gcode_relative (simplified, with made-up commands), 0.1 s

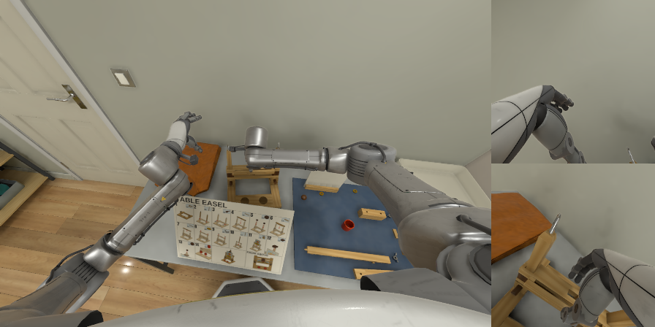R 647 -81 161, -20 1 -98, 98 -5 -20, 54, tips 13 14 134, 26 84 135, 7 84 136, -11 47 60. L 652 112 363, 59 -36 -72, -78 -6 -62, 104, tips 9 10 133, 25 -112 135, 6 -113 135, -11 -113 131. Base. Camera 132 -7 825, 62 -7 -79, -11 -99 0

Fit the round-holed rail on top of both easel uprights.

T1 G91 G1 X-12.6 Y-12.1 Z6.9 A1.5 B-0.4 C0.5 S64.4
T1 M100 (ring) 0.0 0.2 1.0
T2 G91 G1 X0.1 Y0.5 Z-0.1
